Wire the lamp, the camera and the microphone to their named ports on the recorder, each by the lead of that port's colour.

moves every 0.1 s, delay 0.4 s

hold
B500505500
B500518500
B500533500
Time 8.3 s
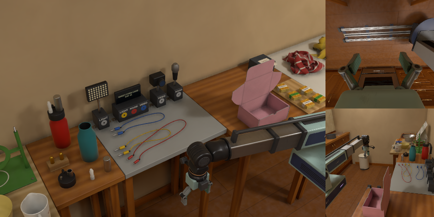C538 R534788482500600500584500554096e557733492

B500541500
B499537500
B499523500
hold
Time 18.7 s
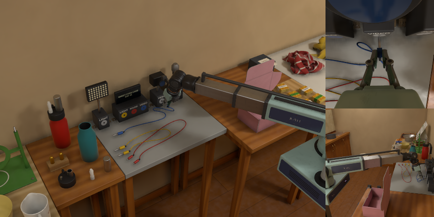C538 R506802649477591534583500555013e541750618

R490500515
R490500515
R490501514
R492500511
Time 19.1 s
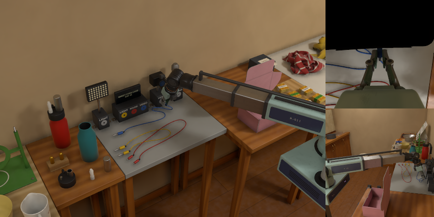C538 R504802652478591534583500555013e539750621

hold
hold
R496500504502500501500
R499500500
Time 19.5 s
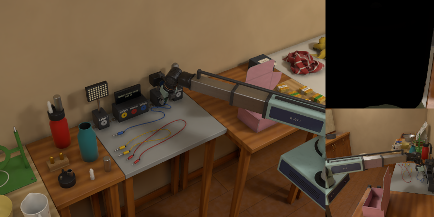C538 R502802655478592533583500555013e536750624

R500500499
R500500499501500501500
hold
hold
hold
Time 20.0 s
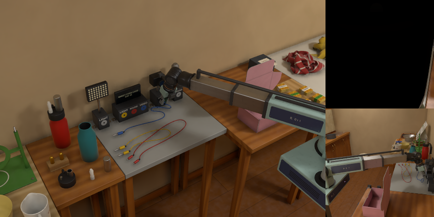C538 R502802655478592533583500555013e536750624

R500500500500500500510
hold
hold
hold
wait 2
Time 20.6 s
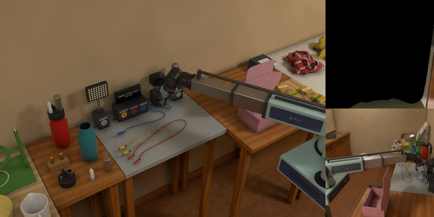C538 R502802655478591534583500555013e537750624

R502496497
R505488493
R507480486500497500500
R508475481500491500500
R505479478500481500500
R499488478500469500500
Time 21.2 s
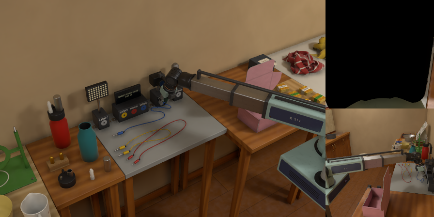C538 R502802655478591534583500555023e537750624

R494498480500461500500
R491504482500457500500
R490507483500455500500
R489507482500455500500
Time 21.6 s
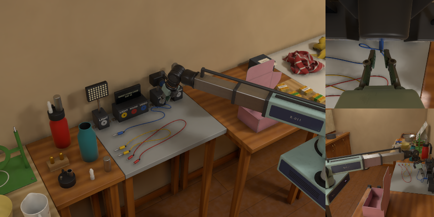C538 R504795650475591532578500562023e541744620

R489508482500454500500
R489508483500454500500
R490508483500455500500
R491507483500455500500
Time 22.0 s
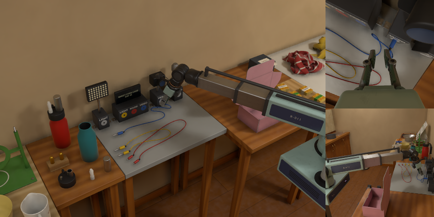C538 R502795643464591518543500590023e545744621

R492506484500460500500
R493505488500468500500
R495503492500479500500
hold
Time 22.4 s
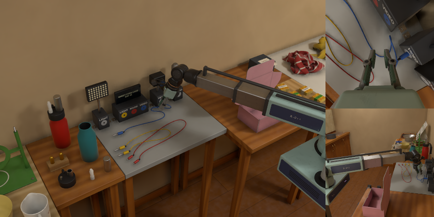C538 R499798637460592498493500600023e543746626

hold
hold
R500500500500499500500
hold
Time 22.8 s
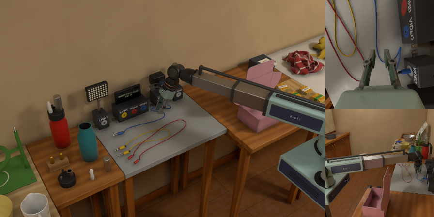C538 R496800633464592483456500590023e538748630

hold
hold
B500507500
B500520500
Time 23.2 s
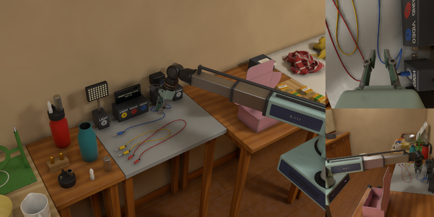C538 R496800633465592481453500588023e538748631

B500534500
B500545500
B500554500
B499559500
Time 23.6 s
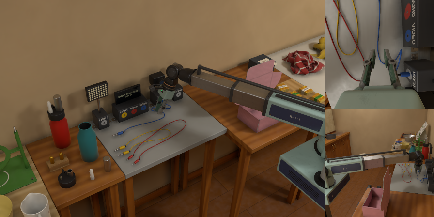C538 R495799632464592481452500588023e537748630

B499561500
B500558500
B500553499
R501500500 B500544499
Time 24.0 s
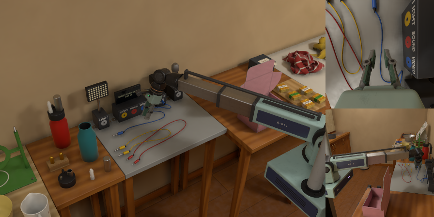C538 R477800620465592481452500588023e521748620

B500533500
B500519500
hold
hold
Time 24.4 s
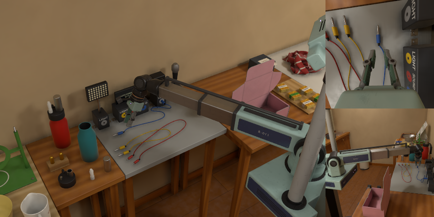C538 R456800607465592481452500588023e500748606

hold
hold
hold
hold
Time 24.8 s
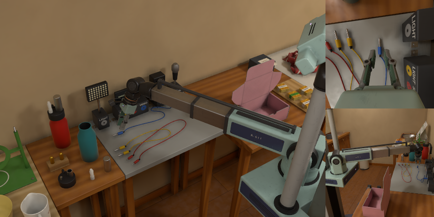C538 R450800603465592481452500588023e492748601

R499506499
R498512499
R498520499
R498525499499499500500
R499524499
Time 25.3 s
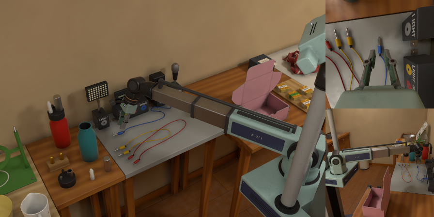C538 R450800603465592481452500588023e492748601

R499519500
R500512500
hold
hold
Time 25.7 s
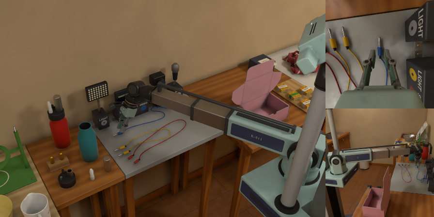C538 R450806603465592481452500588023e492752601

hold
hold
R500500500500500500477
hold
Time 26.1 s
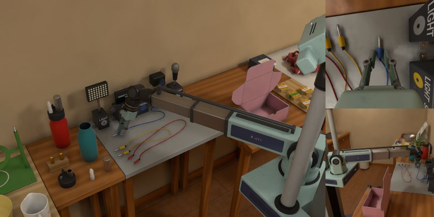C538 R450810603465591480452501588023e491757602

hold
hold
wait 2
R500496499
R501487498
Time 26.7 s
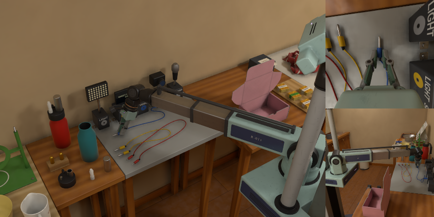C538 R450810603465591480452500588013e491757601

R503473496500501500500
R506457495500503500500
R513451497500509500500
R521453504500519500500
R529464511500529500500
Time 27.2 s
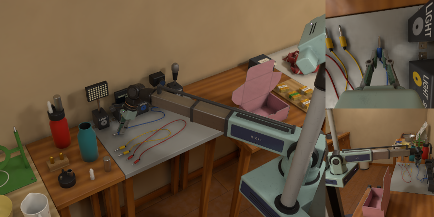C538 R450808602465591480452500588013e491756601

R534478517500537501500
R536489520501541501500
R537497522500542500500
R537501523500543500500
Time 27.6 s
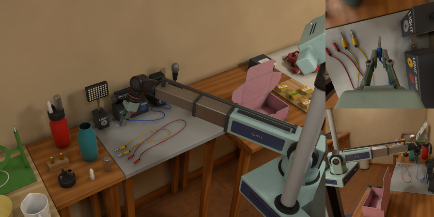C538 R454793602463592485463500593013e496743599

R537502524500543500500
R537503523500543500500
R538503523500543500500
R536505524500542500500
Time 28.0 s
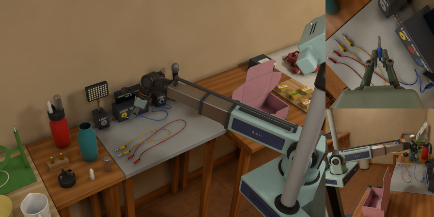C538 R466789609460591503508500600013e509739594

R534508527501542500500
R526515529501536500500
R514524530500527500500
R503528527500517500500
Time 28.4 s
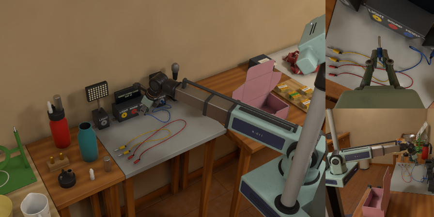C538 R478790617465591521553500585013e518740591

R495527523
R494521515
hold
R498505503
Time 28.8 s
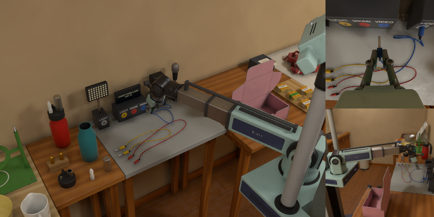C538 R486796626476591533581500559013e521743593

hold
hold
hold
R500500500
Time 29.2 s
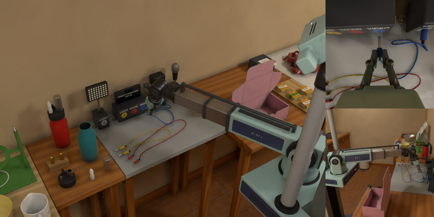C538 R484802631478591534584500555013e518750597

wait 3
R498500503
R496500506
R495500508
R494500509
R494500511
R492500512
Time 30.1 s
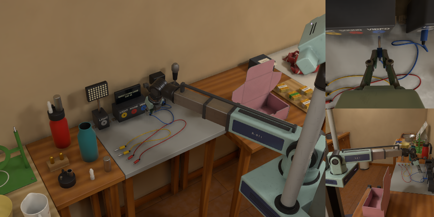C538 R483802631478591534583500555013e517750598

R492500513
R491500514
R491501515501501500500
R490501515
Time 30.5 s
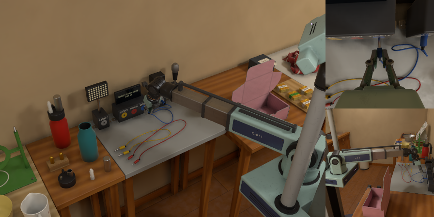C538 R482802634478591534583500555013e515750600

R490501516
R490501515
R493501512
R493501510502500502500
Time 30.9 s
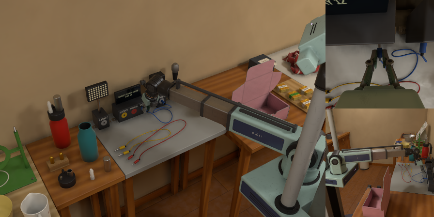C538 R479802638478592534584500555013e512750604

hold
hold
hold
R497501505
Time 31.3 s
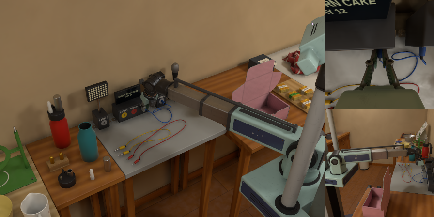C538 R478802640479592533584500555013e510750607

R500501501502500501500
R500500500
hold
hold
R501500500
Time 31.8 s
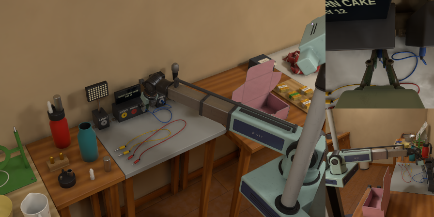C538 R478802640479592533584500555013e510750607

hold
hold
R501500500501500500510
hold
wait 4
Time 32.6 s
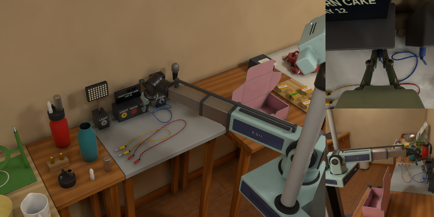C538 R478802640478592534584500555013e511750606

hold
hold
R501496498
R503490494
R505482486500498500500
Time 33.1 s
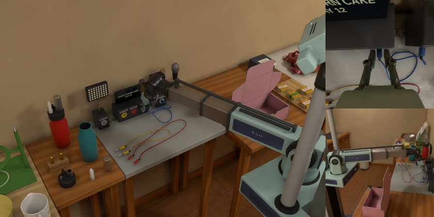C538 R478802640478591534584500555023e511750606

R505476476500493500500
R500477466500485500500
R490486457500474500500
R482496451500465500500
R475503447499460500500
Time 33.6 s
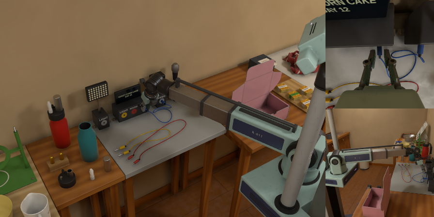C538 R479799638478591534583499555023e512748604

R474505447500458500500
R473506446500457500500
R473507446500457500500
R473507446499457500500
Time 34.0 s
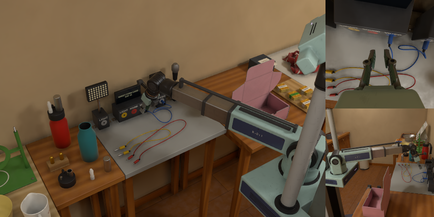C538 R477794625471591528568499573023e515743596

R473507446499457500500
R474507446499456500500
R475506447499457501500
R476506450499459501500
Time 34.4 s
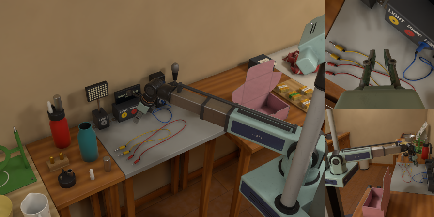C538 R469796608462592512527499596023e512744588

R480505458500466501500
R484504468500474500500
R490502479500483500500
R495501489
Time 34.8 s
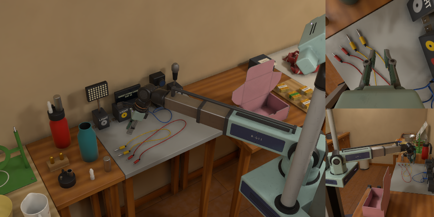C538 R460798590461592491479500598023e505746583

hold
hold
hold
hold
